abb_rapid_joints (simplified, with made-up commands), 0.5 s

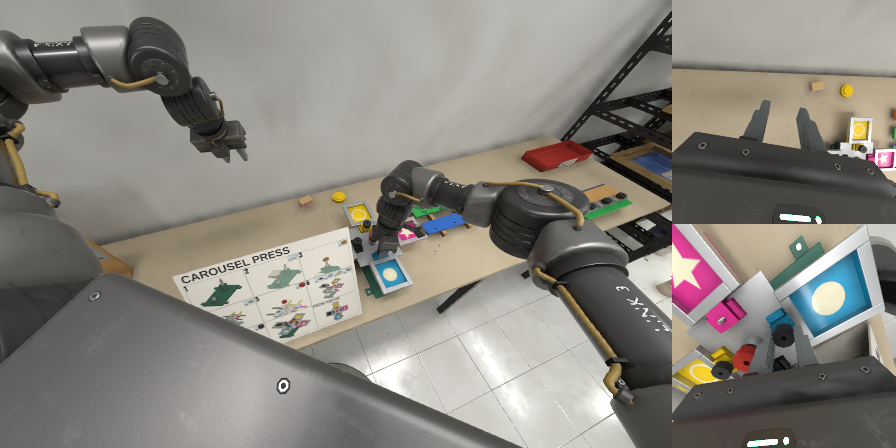R joints 81 -7 -105 64 -73 -2 54, 533 19 105, 0 1 -100, -95 -31 0, 27. L joints 125 62 -120 115 -78 -11 -11, 528 474 353, 41 19 -89, 47 -88 3, 38. Torso joints 890. Base. Head 20 52. Camera 122 27 729, 58 21 -79, 34 -94 0
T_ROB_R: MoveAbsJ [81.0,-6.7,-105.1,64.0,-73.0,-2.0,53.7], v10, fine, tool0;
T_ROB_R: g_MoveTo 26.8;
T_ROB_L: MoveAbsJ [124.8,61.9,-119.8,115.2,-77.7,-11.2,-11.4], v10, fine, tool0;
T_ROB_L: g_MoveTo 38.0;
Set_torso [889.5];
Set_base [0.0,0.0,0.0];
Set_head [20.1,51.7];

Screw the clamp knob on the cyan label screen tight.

T_ROB_R: MoveAbsJ [80.2,-6.7,-103.7,63.3,-74.5,-3.0,115.1], v20, fine, tool0;
T_ROB_R: g_MoveTo 0.0;
T_ROB_L: MoveAbsJ [124.9,61.9,-119.8,115.4,-77.8,-11.2,-11.2], v10, fine, tool0;
Set_base [-0.2,0.0,0.0];
Set_head [19.9,51.7];
